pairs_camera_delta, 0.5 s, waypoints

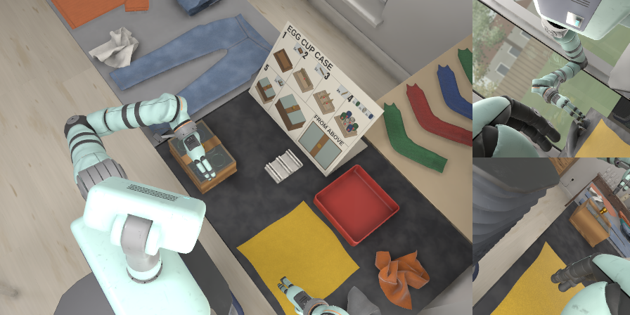R 151 381 1076, 2 41 91, -57 -74 35, 81, tips 13 -10 103, 18 89 104, 3 90 105. L -81 41 1130, 40 71 59, -39 -45 80, 36, tips 13 -15 104, 18 -64 105, 4 -64 105. Base. Camera 1228, 0 -43 -90

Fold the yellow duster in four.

R: position x=-3 y=+7 z=-3 rotation rx=-1.5 ry=-0.7 rz=+0.4 thumb thumb_x=+0 thumb_y=+0 thumb_z=+0 index index_x=+0 index_y=+0 index_z=+0 middle middle_x=+0 middle_y=+0 middle_z=+0 | L: position x=+96 y=+125 z=-17 rotation rx=+2.3 ry=-16.8 rz=+8.9 grip=+1 thumb thumb_x=+0 thumb_y=+0 thumb_z=+0 index index_x=+0 index_y=-1 index_z=+0 middle middle_x=+0 middle_y=+0 middle_z=+0 | base forward=+0 left=+0 turn_left=+0.0
